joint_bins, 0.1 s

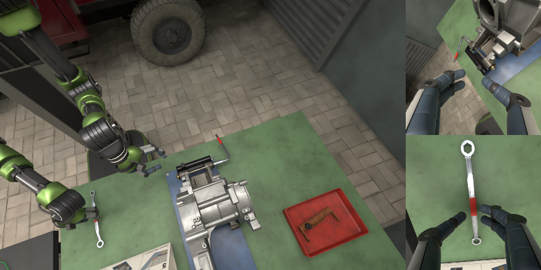R joints -40 27 54 -30 -103 -55, 497 66 832, -1 5 -100, -7 100 5, 24, tips 0 -21 146, 12 20 147, -12 20 147. L joints 18 -6 124 0 -92 103, 431 423 1010, 1 66 -75, 64 -58 -50, 29, tips 0 23 145, 12 -22 147, -12 -22 146. Torso joints 724. Base. Camera 709 529 1682, -43 10 -90, 33 94 -5

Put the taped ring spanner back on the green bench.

128 130 121 128 132 130 49 128 128 128 128 128 128 128 128 128 128 128 128 128 128 128 58 128 128 128 128 128 128 128 128 128 128 128 128 128
